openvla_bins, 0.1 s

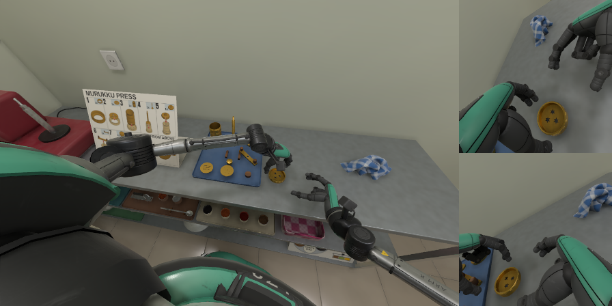R 266 116 559, -58 -16 80, 74 -52 43, 83, tips 15 -2 125, 24 96 125, 6 96 125, -10 40 66, -21 39 60. L 186 58 610, 3 65 76, -91 33 -24, 72, tips 15 -4 124, 24 -91 125, 6 -90 125, -10 -40 66, -21 -39 60. Base. Head 23 46. Camera 559, -3 -65 -76

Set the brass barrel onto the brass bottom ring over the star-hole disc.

128 128 128 128 128 128 222 128 128 128 128 128 128 128 128 128 128 128 128 128 128 128 111 121 127 127 115 113 191 128 128 128 128 128 128 128 128 128 128 128 128 128 128 128 128 128 128 128 128
